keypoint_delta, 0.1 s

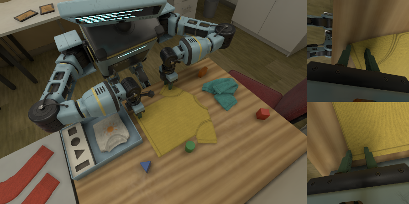R -124 692 399, 0 100 -1, 50 -1 -87, 32. L 43 692 583, 0 100 0, 52 0 -85, 36. Base. Camera 1456, -5 83 56, 100 6 0

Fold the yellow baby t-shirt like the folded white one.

R500503499500500502500500502 L500503500500499500500499500 B500500500
